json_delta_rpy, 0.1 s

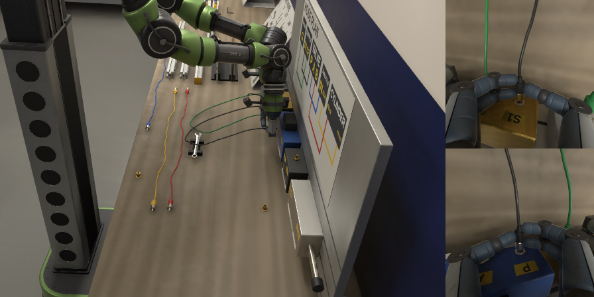R 560 -67 78, 0 25 -97, -8 97 25, 7, tips 0 -13 129, 12 11 131, -12 12 130. L 562 61 79, -1 -25 -97, 7 96 -25, 8, tips 0 13 128, 12 -11 130, -12 -12 130. Base. Camera 389 -1230 826, 3 81 -58, 100 0 5

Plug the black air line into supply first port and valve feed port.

{"right": {"position": {"x": 1.5, "y": 0.0, "z": 0.1}, "rotation": {"roll": 0.1, "pitch": 0.2, "yaw": 0.0}, "grip": 0.00, "thumb": {"thumb_x": 0.0, "thumb_y": 2.1, "thumb_z": -1.1}, "index": {"index_x": 0.0, "index_y": -1.5, "index_z": -1.0}, "middle": {"middle_x": 0.0, "middle_y": -1.0, "middle_z": -0.5}}, "left": {"position": {"x": 1.5, "y": 0.0, "z": 0.0}, "grip": 0.00, "thumb": {"thumb_x": 0.0, "thumb_y": -1.5, "thumb_z": -1.5}, "index": {"index_x": 0.0, "index_y": 1.5, "index_z": -1.0}, "middle": {"middle_x": 0.0, "middle_y": 1.5, "middle_z": -1.0}}}
